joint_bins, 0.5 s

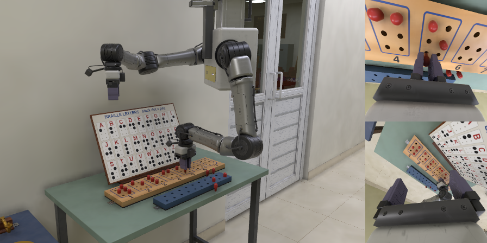R joints 81 -15 -73 56 72 -101 68, 540 177 396, 0 0 -100, 0 -100 0, 94. L joints -8 21 -47 117 8 -97 -4, 223 94 38, 0 0 -100, -82 -57 0, 14. Torso joints 509. Base. Camera 457 1499 581, -15 -96 -22, -99 15 1

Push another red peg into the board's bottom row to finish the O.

128 128 128 128 128 128 128 255 128 127 127 123 127 133 128 1 128 128 128 128
